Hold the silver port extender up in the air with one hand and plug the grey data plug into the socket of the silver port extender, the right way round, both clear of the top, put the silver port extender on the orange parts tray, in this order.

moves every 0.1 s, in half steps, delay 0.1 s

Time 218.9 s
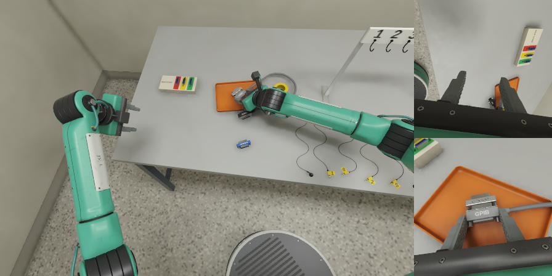C564 R515695387457567560578495562054e621647309 L424649336522590538522458588056e436625229

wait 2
R500498498500500502516
hold
R502498496500500500500
hold
R501496496
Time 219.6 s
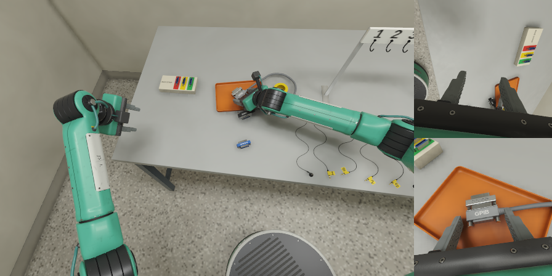C564 R515695387456567560578495562070e621647309 L424649336522590538522458588056e436625229

R507486489
R515474478500500500514
R522454469
R525436463
R525424465
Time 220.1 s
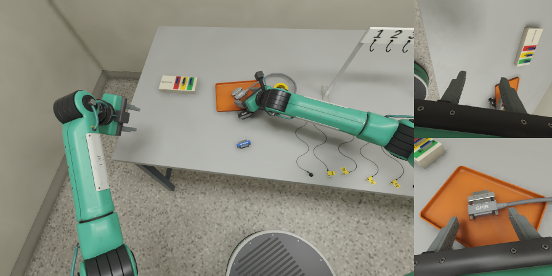C564 R518690383456567560578495562084e626646308 L424649336522590538522458588056e436625229

R520422470
R515434478
R510450485
R505472491
hold
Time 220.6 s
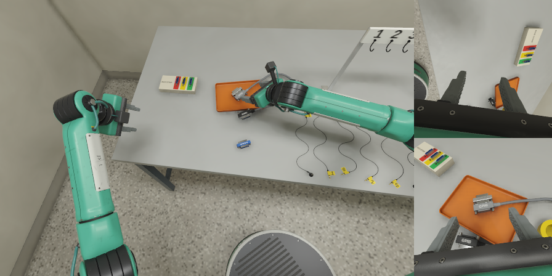C564 R524672376456567560578495562084e635641309 L424649336522590538522458588056e436625229

hold
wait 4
R498496498
hold
hold
hold
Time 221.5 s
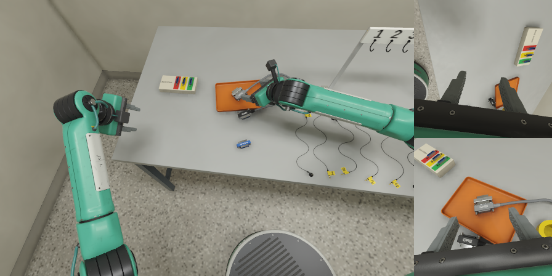C564 R524671376456567560578495562084e635641310 L424649336522590538522458588056e436625229

hold
hold
hold
hold
hold
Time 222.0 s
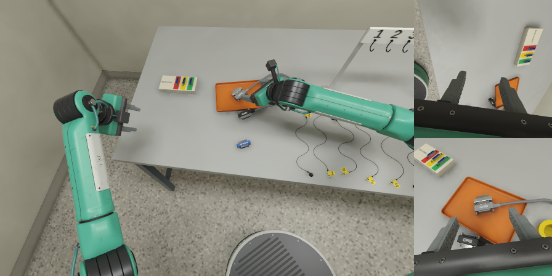C564 R524671376456567560578495562084e635641310 L424649336522590538522458588056e436625229

hold
hold
hold
hold
hold
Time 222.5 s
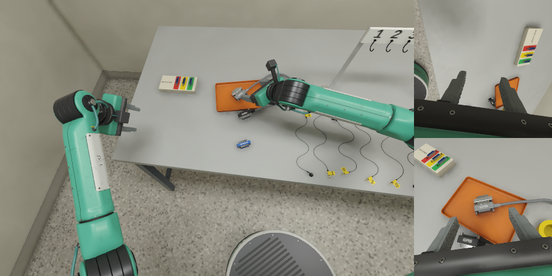C564 R524671376456567560578495562084e635641310 L424649336522590538522458588056e436625229

done
